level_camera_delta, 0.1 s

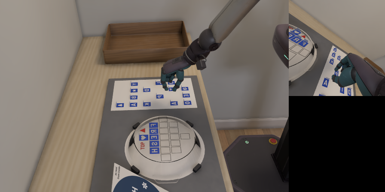R 69 652 841, -7 100 1, -99 -8 12, 5, tips 15 33 124, 15 61 126, 6 44 74, -10 40 65, -22 39 59. Base. Camera 750, -3 63 77, 100 4 0

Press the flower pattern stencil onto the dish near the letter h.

R532514558500499500499t500500500i500500500m500500501r500500500l500500499 B500500500
